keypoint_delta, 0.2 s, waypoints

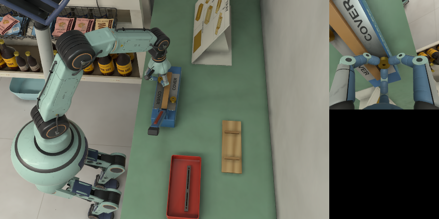R -63 1258 957, 0 100 -1, -45 1 89, 21, tips 0 -19 132, 16 9 132, -15 9 132. Base. Camera 1334, -3 84 54, 100 4 0

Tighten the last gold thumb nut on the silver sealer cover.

R499500500483500510521500490t500504498i492496495m507495495 B500500500
